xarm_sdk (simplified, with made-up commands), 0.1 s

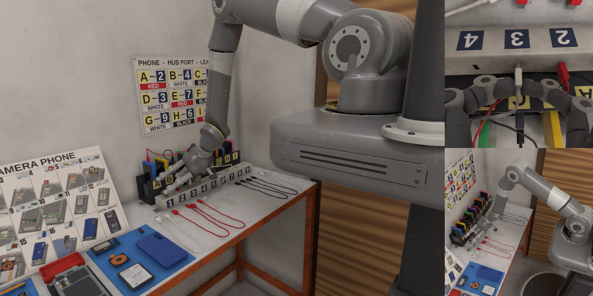R 717 -89 849, 61 2 -79, 6 100 6, 2, tips 0 -15 157, 30 126 155, 0 10 159, -30 126 156. Base. Camera -108 535 1267, 68 -68 -27, -72 -70 -4
arm.set_servo_cartesian([717.3, -89.3, 849.5, 175.4, 37.2, 173.9])
arm.set_gripper_position(9)
arm.move_thumb(0.0, -14.7, 156.7)
arm.move_index(30.3, 126.3, 155.5)
arm.move_middle(0.0, 10.1, 159.1)
arm.move_ring(-30.3, 126.3, 155.6)
base.move(0.0, 0.0, 0.0)

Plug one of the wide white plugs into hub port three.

arm.set_servo_cartesian([714.9, -89.7, 845.8, 175.6, 37.1, 173.9])
arm.set_gripper_position(0)
arm.move_thumb(0.0, -3.3, 149.8)
arm.move_index(30.3, 126.1, 155.8)
arm.move_middle(0.0, -9.4, 146.0)
arm.move_ring(-30.3, 126.0, 155.9)
